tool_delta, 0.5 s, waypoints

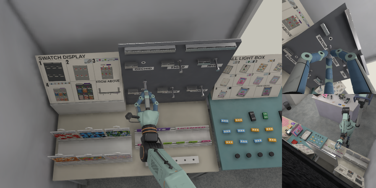R 23 930 424, -7 5 100, 86 -50 8, 9, tips 0 -12 145, 11 6 145, -11 6 145. Base. Camera 1425, 0 91 41, 100 0 0

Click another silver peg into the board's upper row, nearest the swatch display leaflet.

R504503537496503500498t500518489i477487484m524486483 B500500500
